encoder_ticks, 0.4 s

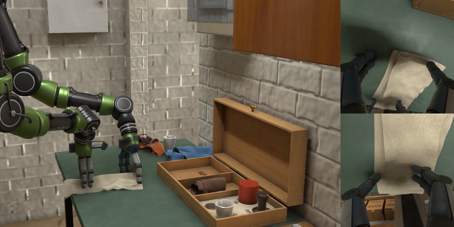R joints -39 -3 83 35 -58 116, 352 66 18, 0 -2 -100, 0 -100 2, 67, tips 0 -45 145, 12 39 147, -12 40 147. L joints -12 11 66 40 -68 96, 518 66 16, 0 2 -100, 12 -99 -2, 112, tips 0 73 142, 12 -57 147, -12 -57 146. Torso joints 772. Base. Camera 110 -1396 586, 35 91 -23, 93 -36 0
1601,2013,2998,2442,1383,3372,67,0,-45,145,12,39,147,-12,40,147,1914,2179,2795,2501,1271,3142,112,0,73,142,12,-57,147,-12,-57,146,772,0,0,2048

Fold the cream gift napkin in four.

1610,2008,3002,2444,1378,3365,58,0,-41,145,12,40,147,-12,40,146,1905,2184,2788,2500,1279,3147,97,0,57,145,12,-57,147,-12,-58,147,772,0,0,2048
